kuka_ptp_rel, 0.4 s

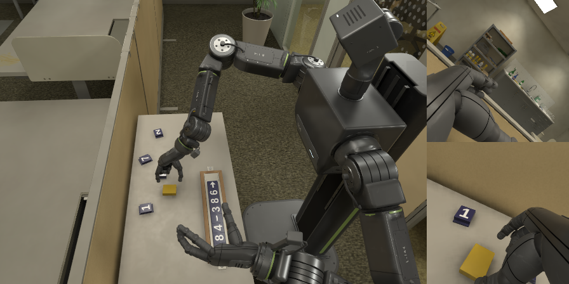R joints 99 23 -120 100 47 -44 113, 565 7 51, 1 36 -93, 100 -4 0, 40, tips 13 3 104, 12 75 106, 5 37 62, -8 34 55, -18 33 50. L joints -11 60 33 126 88 -30 78, 478 312 338, 45 -89 3, -89 -45 -5, 81, tips 13 10 103, 18 -89 104, 3 -89 105, -11 -90 102, -24 -88 86. Torso joints 630. Base. Camera 510 568 829, -11 -68 -73, -99 11 4

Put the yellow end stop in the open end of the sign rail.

R: PTP_REL {A1 -0.03, A2 -0.11, A3 0.06, A4 -0.15, A5 0.29, A6 -0.08, A7 -0.09}
R: GRIP(40.0)
